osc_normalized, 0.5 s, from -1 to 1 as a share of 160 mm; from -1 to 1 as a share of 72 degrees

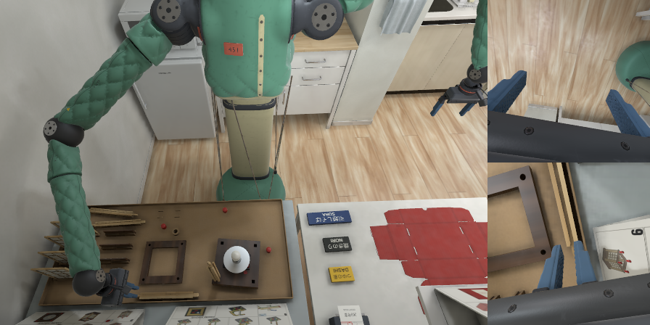R 821 -415 91, 0 31 -95, 100 3 1, 16. L 150 848 316, 0 0 -100, 0 -100 0, 110. Base. Camera 983 25 1146, -57 -4 -82, -2 100 -3

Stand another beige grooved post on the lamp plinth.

[0.018, -0.089, -0.180, -0.028, 0.006, 0.006, 0.71, 0.000, 0.000, 0.000, 0.000, 0.000, 0.000, -1.00, 0.000, 0.000, 0.000]
